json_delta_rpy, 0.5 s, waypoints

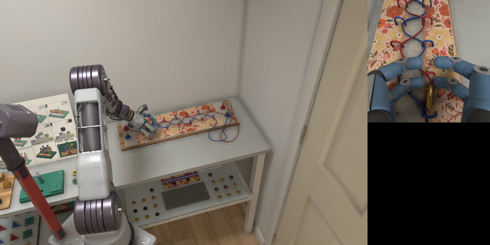R 866 205 42, 50 -51 -70, -70 -72 2, 14, tips 18 -15 131, 18 15 131, -18 16 131, -18 -16 131. Camera -12 -548 1082, 62 41 -66, 51 -86 -5

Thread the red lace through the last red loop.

{"arm": {"position": {"x": -0.7, "y": -2.8, "z": -6.3}, "rotation": {"roll": -0.2, "pitch": -0.3, "yaw": 0.3}, "grip": 0.00, "thumb": {"thumb_x": 0.0, "thumb_y": 8.2, "thumb_z": 0.0}, "index": {"index_x": 0.0, "index_y": -9.6, "index_z": 0.1}, "middle": {"middle_x": 0.0, "middle_y": -9.6, "middle_z": 0.1}, "ring": {"ring_x": 0.0, "ring_y": 9.6, "ring_z": 0.1}}}
